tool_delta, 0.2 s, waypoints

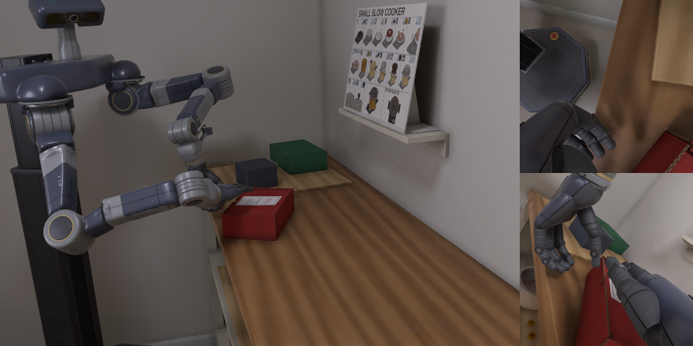R -122 506 1353, 16 91 38, 35 -41 84, 26, tips 56 104 74, 29 141 100, 7 148 107, -16 142 100, -40 124 84. L -142 504 1494, 71 68 -20, 55 -70 -46, 37, tips 17 -15 126, 21 -67 125, 4 -67 125, -13 -67 121, -27 -70 109. Base. Camera 1421, -2 28 96, 100 6 0

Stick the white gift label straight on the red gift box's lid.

R506469459503496509502t499500500i498502498m497504496r498502497l500499502 L524511462508498489490t498489498i500500500m500500500r500500500l500500500 B500500500
